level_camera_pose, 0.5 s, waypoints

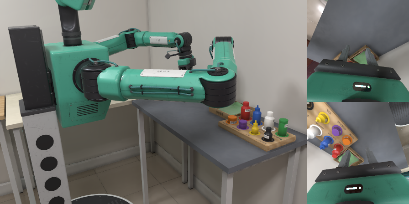R 275 367 1137, 2 99 16, -100 2 4, 50. L 168 369 1345, 15 99 -7, 46 -1 89, 50. Base. Camera 546, -1 33 94, 100 5 0
R569592534502599516400502504050 L542592586515599493546499589050 B500500500

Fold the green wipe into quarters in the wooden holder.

R568591534502599516400501505050 L542592586514599491554500584050
